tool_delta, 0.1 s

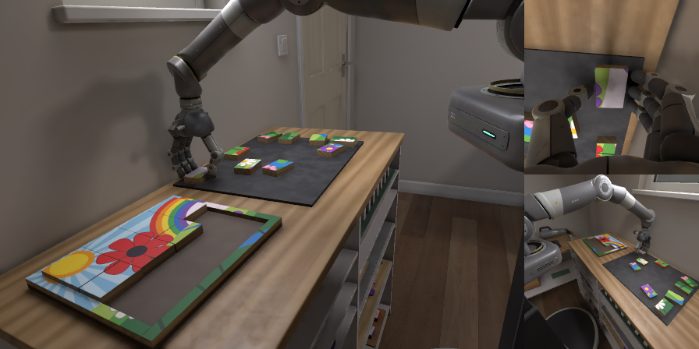R -210 346 975, -3 100 2, -90 -4 44, 61, tips 0 -44 176, 30 41 178, 0 41 179, -30 41 178. Base. Camera 385, -3 36 93, 100 8 0

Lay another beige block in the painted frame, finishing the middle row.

R499499506500500501490t500505500i500495500m500494500r500495500 B500500500
